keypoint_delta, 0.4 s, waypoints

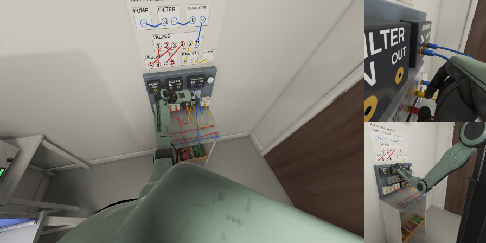R 22 624 701, 10 84 54, 97 -21 15, 7, tips 21 38 129, 24 75 131, 8 53 84, -13 49 76. Base. Head -65 52. Camera 1625, 0 79 62, 100 0 0

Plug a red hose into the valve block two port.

R490503467507508487511499498t501497500i500502500m500499505r500499503 B500500500 E501500
